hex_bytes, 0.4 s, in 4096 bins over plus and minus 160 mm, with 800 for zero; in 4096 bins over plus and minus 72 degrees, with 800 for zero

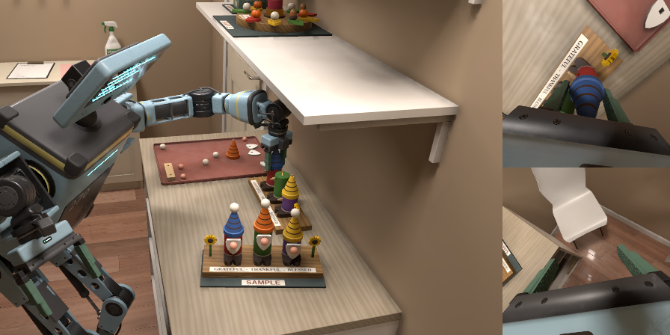R -312 652 689, 50 82 -28, -48 0 -88, 110. L 123 803 1517, 0 100 0, 74 0 67, 62. Base. Camera 920, 2 48 88, 100 -5 0

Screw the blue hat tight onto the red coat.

800800800800800800000800801801801808CA7860800800800
